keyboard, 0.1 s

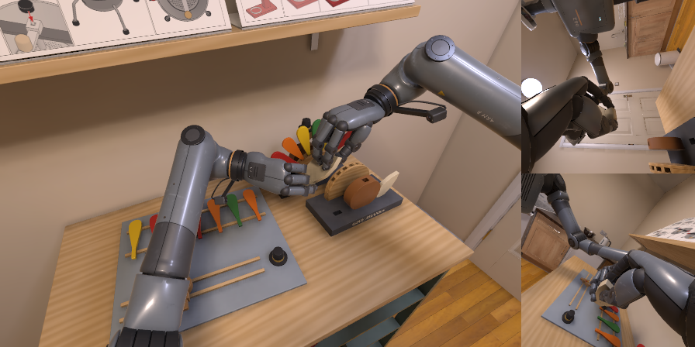R 120 308 395, -41 89 -21, -83 -46 -33, 8, tips 16 33 124, 24 56 126, 6 57 125, -13 40 65. L 80 365 401, 85 39 35, -49 36 79, 8, tips 17 -29 123, 25 -63 125, 6 -45 64, -14 -42 57. Camera 592, -3 64 77, 100 5 0

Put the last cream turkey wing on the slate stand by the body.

R> x8 ring 0 0 -1 L> x8 thumb -1 6 2 index 0 -6 2
